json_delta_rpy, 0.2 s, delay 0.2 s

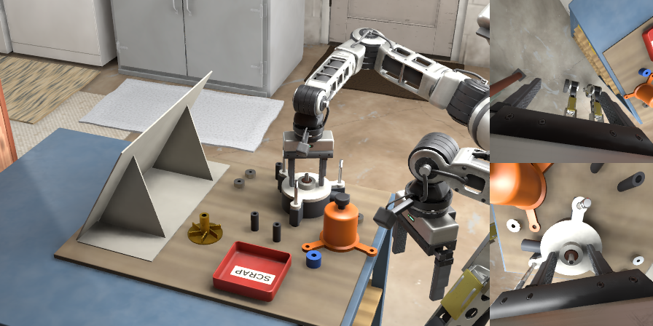R 413 -298 85, 0 0 -100, 96 -30 0, 58. L 434 213 233, 0 0 -100, 0 -100 0, 110. Base. Camera 949 947 963, -25 -81 -52, -95 30 -1

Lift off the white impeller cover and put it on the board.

{"right": {"position": {"x": 0.0, "y": -0.1, "z": 0.2}, "grip": 0.26}}
